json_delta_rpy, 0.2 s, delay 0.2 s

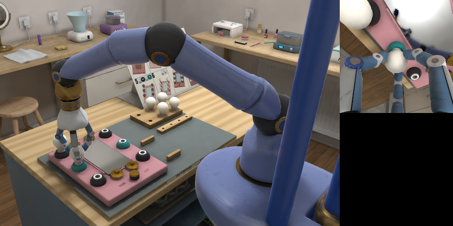R 503 304 103, 0 0 -100, -90 -44 0, 36, tips 0 -26 146, 24 9 145, -20 17 146. Base. Camera -315 753 696, 61 -64 -46, -72 -69 1

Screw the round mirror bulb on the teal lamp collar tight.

{"arm": {"position": {"x": 0.4, "y": 0.1, "z": 0.9}, "grip": 0.18, "thumb": {"thumb_x": 0.0, "thumb_y": -10.6, "thumb_z": 4.2}, "index": {"index_x": 13.8, "index_y": 2.0, "index_z": 5.6}, "middle": {"middle_x": -12.0, "middle_y": 12.6, "middle_z": 7.2}}}
